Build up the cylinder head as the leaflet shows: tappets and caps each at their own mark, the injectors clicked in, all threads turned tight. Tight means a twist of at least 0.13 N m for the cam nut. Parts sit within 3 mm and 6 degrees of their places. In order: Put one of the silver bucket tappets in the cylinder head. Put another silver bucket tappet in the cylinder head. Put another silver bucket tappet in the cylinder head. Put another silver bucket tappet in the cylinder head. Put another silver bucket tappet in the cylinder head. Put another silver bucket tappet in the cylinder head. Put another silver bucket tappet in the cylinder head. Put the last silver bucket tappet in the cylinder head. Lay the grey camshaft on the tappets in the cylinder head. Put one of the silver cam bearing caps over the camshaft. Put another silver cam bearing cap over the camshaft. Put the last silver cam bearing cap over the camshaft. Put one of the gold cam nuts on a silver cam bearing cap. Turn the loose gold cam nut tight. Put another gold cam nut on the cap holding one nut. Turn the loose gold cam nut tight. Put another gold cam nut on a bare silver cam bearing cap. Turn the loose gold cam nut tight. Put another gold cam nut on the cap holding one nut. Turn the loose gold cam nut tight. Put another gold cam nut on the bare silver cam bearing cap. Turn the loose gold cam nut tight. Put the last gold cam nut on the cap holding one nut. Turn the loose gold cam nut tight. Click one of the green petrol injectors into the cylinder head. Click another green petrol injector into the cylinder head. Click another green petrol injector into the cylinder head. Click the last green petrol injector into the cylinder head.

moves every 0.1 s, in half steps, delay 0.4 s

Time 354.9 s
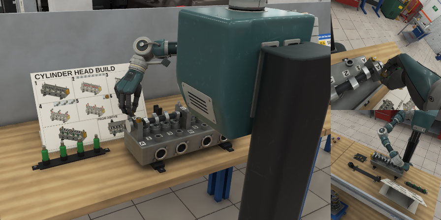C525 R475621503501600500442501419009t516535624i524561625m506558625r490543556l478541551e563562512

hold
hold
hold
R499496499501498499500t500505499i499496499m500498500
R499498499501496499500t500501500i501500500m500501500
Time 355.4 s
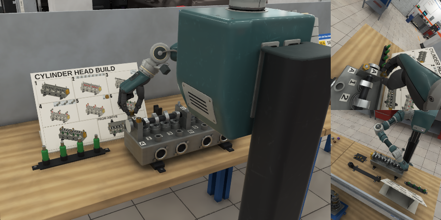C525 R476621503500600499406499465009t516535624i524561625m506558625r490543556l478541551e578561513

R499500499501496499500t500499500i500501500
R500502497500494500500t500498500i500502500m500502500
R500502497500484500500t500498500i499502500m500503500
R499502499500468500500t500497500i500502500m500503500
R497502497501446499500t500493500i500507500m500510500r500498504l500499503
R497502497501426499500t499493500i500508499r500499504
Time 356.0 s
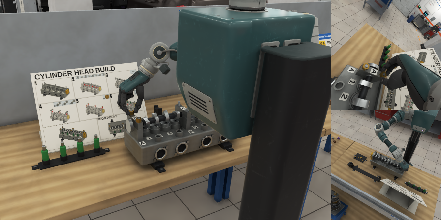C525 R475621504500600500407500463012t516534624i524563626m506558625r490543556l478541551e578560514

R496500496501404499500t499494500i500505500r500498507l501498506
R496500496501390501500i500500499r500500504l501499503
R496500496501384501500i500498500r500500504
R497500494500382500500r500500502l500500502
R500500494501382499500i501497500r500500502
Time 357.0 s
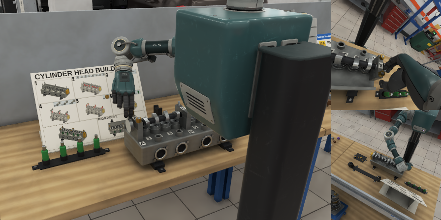C525 R472621502498600499524499403031t515524624i521572626m506570626r490541564l478539558e543560507

R507506502503380500500i503501500
R500504494504380499500i501502500e493484498
R500504494504382499500i500502500m501502501e511496509
R500502497504382502500i499502500m501503501e519470518
R503502500503382503500
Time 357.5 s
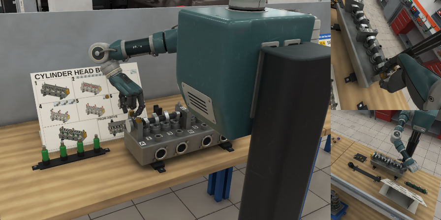C525 R475621503499600499595500470027t515524624i524566625m506568624r490540566l478539559e528553500

R506500500501380501500
R506500497500382500500
R503498497501382501500m500499500
R503498497501384501500
R503500497501384501500e578470534
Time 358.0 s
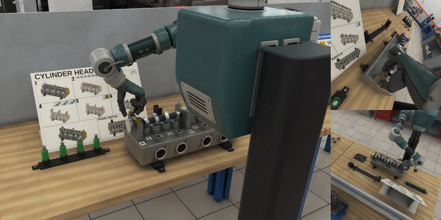C525 R475621502500600500575500566030t515524624i524569625m507570625r490540566l479539560e530546502

R501500499501384499500e588482533
R503500500501382499500
R506500503501382501500t493499500
R508500503501384501500t489498500
R511500506503396500500t486496501e566476509
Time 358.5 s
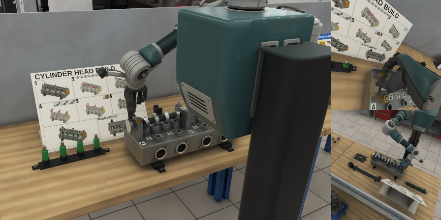C525 R475621502500600500482500598029t519525624i524569625m507569625r490540566l479539560e544535510

R508502509500414500500t485494501e546484506
R500502506499450501500t491496500e521494502
R493498501499480501500t500499500
Rt505501500
hold
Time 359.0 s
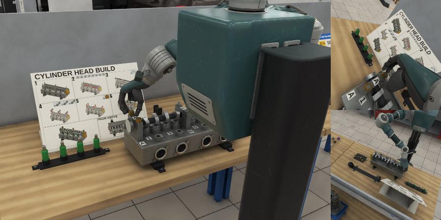C525 R476621503501600501409500541029t514525624i524569625m507569625r490540566l479539560e564529515

hold
R501500499500504500500t501505500i500496500m500495500
R500500497500506500500t501505500
R499500496500506500500t501505500i500496500m500495500
R499500496501506501500t500505500i500496500m500495500
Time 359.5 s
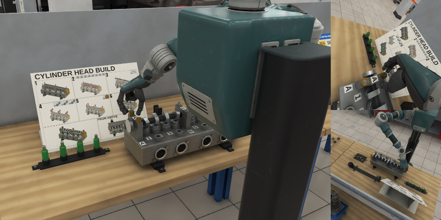C525 R476621503500600500404500526030t514524624i524569625m507569625r490540566l479539560e567527515

R500500497501510501500t500504500i500496500m500495500
R500500497500514500500t500504500i500496500m500495500
R502500496499530499500t500504500i500495500m500499500
R500500494501550499500t500504500i499500500
R500500494500578500500t501504499i499498499m500497499
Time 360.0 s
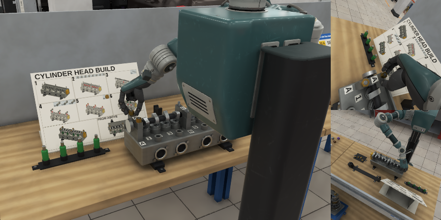C525 R476621503500600500405500531018t515530624i524564625m507562625r490540566l479539560e567529515

R499502493500598500500t503512496i498494498m499493497r500500498l500500498
R496502493499610499500t505519493i498489497m499490496r500500497e421540486
R495500491499612499500t507520493i498489497m499491496l501500497e407536477
R493500490500614500500t509518494i498488496m500493497r500500497l501501497e413536474
R492500488500614500500r500500497
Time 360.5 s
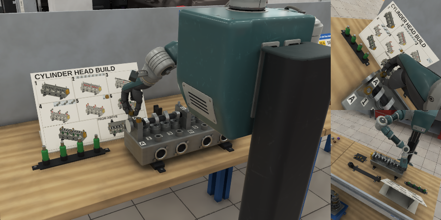C525 R476621503500600500427500568012t511534624i524563626m507559625r490540566l479539560e565535516

R492500491500612500500m500494498l500500498
R490500493499612499500i499489497r500500497l500500498e428532464
R490502493499612499500t509513495l500500498e422496461
R490502495500614500500t509514495m499493497r500501497l500501498e429478462
R487500498500614500500i498488496l500501498e453522467
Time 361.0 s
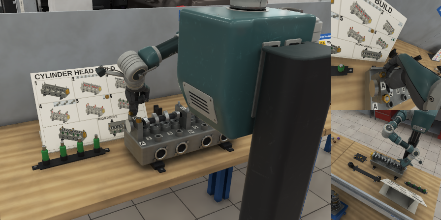C525 R477621503500600500515500599000t507542621i523560625m506553623r490540561l479540555e546545511

R489500500499614501500r500501498l500501498e473560474
R491502503499614501500t509514495m500492497r500501498e485554478
R493502504500614500500l500501499e484524482
R494502505500614500500e492512491
R493502507501614501500t510515495r499501499
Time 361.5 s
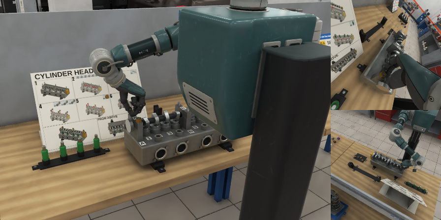C525 R476621502501600500590499543000t507543621i525560626m506553624r490541558l478541552e529548502

R497502508500614503500e525512515
R498502507500614503500e542506527
R500500506500616503500
R500500506499616501500
R501500504497616503500
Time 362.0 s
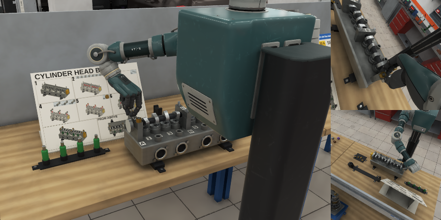C525 R475621502501600500587499450000t507543621i526559626m506553624r490542556l478542551e527556499

R501500501500618503500e611532536
R501502499500620503500t515508498m500485495r500501500
R503504503499618501500
R505502506499616501500
R504502504499614501500i496489496m499487494
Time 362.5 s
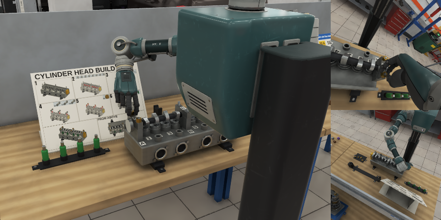C525 R475621504501600500518500402000t502549618i530557626m506559625r490542556l478542551e542559507

R506502503499602501500
R507502502500584503500
R506502500501552501500
hold
hold
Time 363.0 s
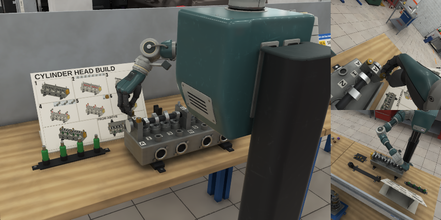C525 R475621503501600500422500438000t505551618i525557625m507557626r490543556l478542551e570563513

Rt511507498i498488495
hold
Rt510504499i498490496m498489494
Rt509492503i499499498m499498496r500498504l500500502
R508504500499496499500t508478506i500508500m498508499r500497508l501497505
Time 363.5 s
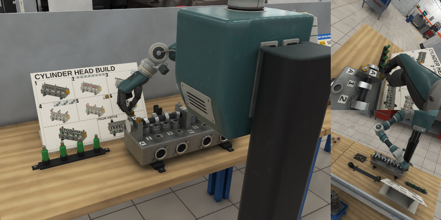C525 R474621503500600500407500464000t506551618i524557626m508557627r490543556l478542551e578561513

Rt508473506i500511500m499512499r500498506l501496506
R506504497501488499500t509469507i500511501l501498506
R506510495501476499500t511470505i499506500m500506500r500500502
R496500498500458500500t504489501r500500502
R494500497501436499500t500501500i500499500r500500502l500500501
R494500497501414499500t498506500r500500502
R496500496500398500500
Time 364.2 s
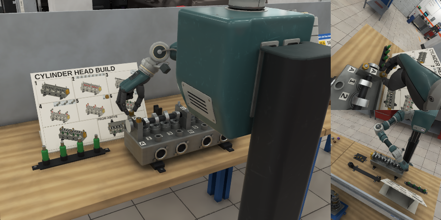C525 R476621504500600500408500461023t513530624i524568626m507567625r490540563l479538557e578561513

R496500496500388500500t499503500
R496500496501384501500
R499500496503382500500
R504502496501382499500i500497499
R510502499503382497500
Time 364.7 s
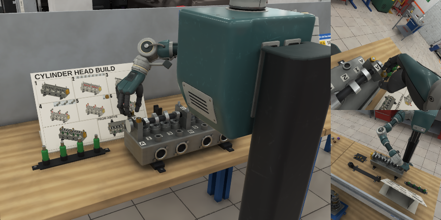C525 R475621504501600500446500416031t516523625i524569626m507569625r490540566l478539559e564563512

R515502502506382497500i503496499
R521502508506382497500e433470467
R525502515506382497500i506497500
R526504522507382496500i506500500
R510506505503380500500i503501500m500501500
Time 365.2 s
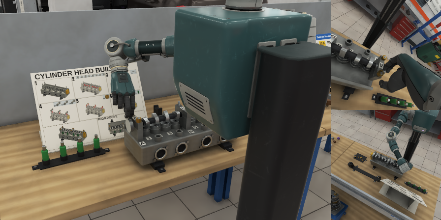C525 R472621502499600498533499406031t515524625i520571626m507569625r490540566l478539559e536559504

R500504494504382499500i500502500e501492501
R499502493504382502500i499502501
R500500494503390500500e519464518
R503498497503402500500
R503500497501430499500
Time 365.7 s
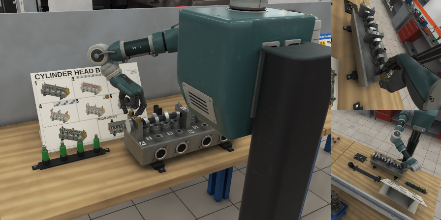C525 R476621503500600499597500477028t515524625i525567625m507567624r490540566l478539559e527552499

R503500497500466500500
hold
hold
R499500499500504500500t500504500i500496500m500498500
R499498499500506500500t500506500i500494500m500495500
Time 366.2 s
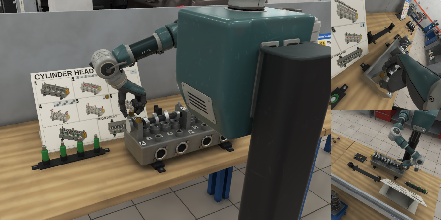C525 R475621502501600500573499568030t515524625i524569626m507570625r490540566l478539559e531545503

R499498499500506500500t500506500i500494500
R499500499500506500500t500505500i500493500m500495500
R500500497500508500500t500505500i500494500m500495500
R500500497500514500500t500505500i500493500m500495500
R500500497500530500500t500500499i499498499m500495500
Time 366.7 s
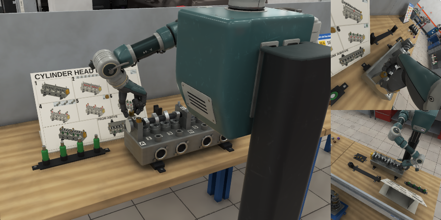C525 R475621502500600500572500570025t515527625i524566626m507568625r490540566l478539559e531544503

R497500497500550500500t500500499m500495500
R497500497500578500500t501508498i499494498m500498499e484546482
R497500497500598500500t501515496i499491498m499495497r500500498l501501498
R499504496499610501500t501510498i499492499m499496498r500500497
R497502494499612501500t502510498i499495499m499492497l501500498
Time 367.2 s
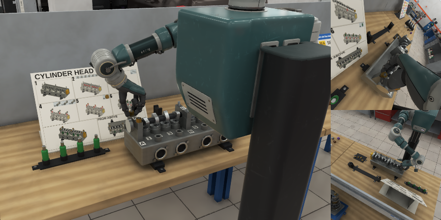C525 R475621503500600500580500560013t515532625i525560626m507561625r490540566l478539559e530546503

R499502493499614501500t504511497i498495498m499491497r500501498l500500498
R496504490499614501500t505513496i499495498m498488496r500501498e515522505
R493504487497614503500t502512496r500501498l500501498e529502519
R489502485497612503500t501512496i500498499m496486495r500500498e547502527
R482502484498602504500t500508497i499497499e556508530
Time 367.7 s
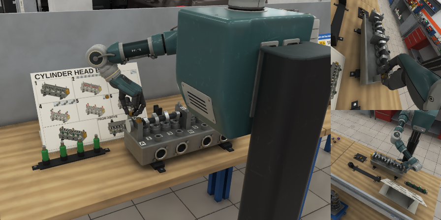C525 R475621504500600501600500493012t511533624i524556626m508566627r490540564l479540558e527555499

R478502482498586504500t501508497r500500499l500500499
R472502482498552507500t501508497i499495498m495486494r500501499
R468500483498524507500t501509497m495486495r500501499l500500499
Rt501510496i499494497m495485494r500501499
Rt501507497i499495498m494487495r500501497l501501498
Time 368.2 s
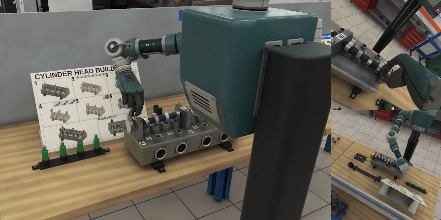C525 R479621506503600501551499414001t516543622i523552624m510567627r490541561l479540555e537557504

Rt501498501i499499500m494491497
Rt501494502i500500501m494492498l500501498
Rm494492498r499500500l500500499
R465500483500516508500t500497501r500499501l500499501
R467502482500532508500t501510497i498494498m493486495r500499502l501499502
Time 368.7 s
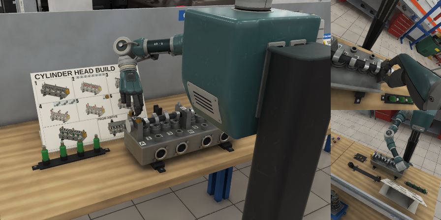C525 R480621505504600500524499403000t515546621i524552624m512565627r490542560l478540554e541558506

R467502482501550510500t502521491i497489495m493480492
R465502483501542510500t503522489i497489494m493479491r500501499l500501500
Rt503516492i498489495m495485493r500501497l500501498
Rt501522489i497487494m496483492
R483504499500504506500r500501498l500501498
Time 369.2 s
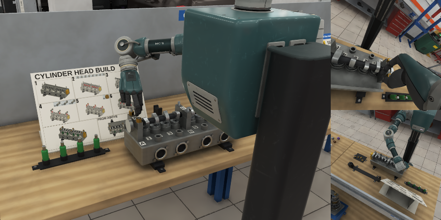C525 R480621506505600500517499401002t515542623i523552625m513566627r490542558l479540553e543558507

Rt495519491m499486494
Ri498486494
R499502501501500499500t493514492m499487494 B500500500
Rt493515492i498484493
hold
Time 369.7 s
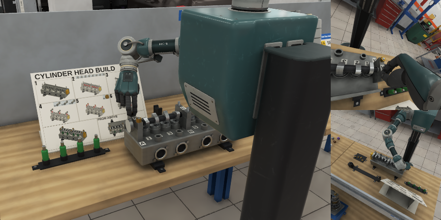C525 R476621502502600500500500400000t525548620i522553625m506558624r490543556l478541551e547559509

hold
hold
R498502504501498501500t494514493i498484493m500490495
Rt492503498i500493496m500497497r500498502l500499501
R498502504501496501500t489485503i502506499m501508500r500496505l501499504
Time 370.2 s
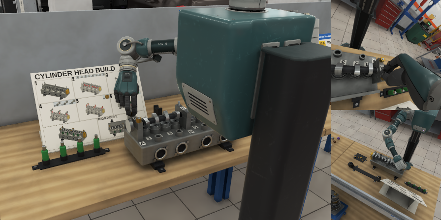C525 R476621502503600499500499400000t527550620i522555626m505555624r490543556l478542551e547559509

R500502503501494501500t489475505i502513500m501513501r500498508l501497508
R500502503501484501500t489474506i501512500m501514502r500499507
R497502500501470501500t489475504m500508501
R495502494500446500500t494489501i501506501r500500502l500500502
R497502491500424500500t498497500i501505501r500500501
